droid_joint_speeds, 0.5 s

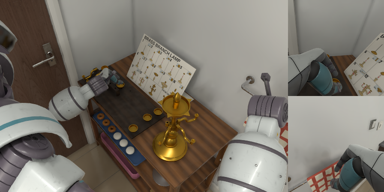R joints 56 68 -27 104 48 -69 86, 766 -505 442, 45 38 -81, 65 -76 0, 11, tips 21 36 153, 23 81 155, 8 54 92. L joints 12 12 -11 116 -32 -77 109, 640 284 106, 69 -9 -72, -15 -99 -2, 12, tips 21 -36 153, 23 -80 155, 9 -54 93. Torso joints 538. Base. Camera 61 -608 1117, 44 51 -74, 76 -65 0

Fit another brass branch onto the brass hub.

[0.00, 0.00, 0.00, 0.00, 0.00, 0.00, 0.00, 0.91, 0.000, 0.000, 0.000, 0.000, 0.000, 0.000, 0.000, 0.000, 0.000, -0.20, 0.10, 0.32, 0.13, 0.05, -0.04, 0.13, 0.90, 0.000, 0.000, 0.000, 0.000, 0.000, 0.000, 0.000, 0.000, 0.000, 0.000, 0.000, 0.000, 0.000]
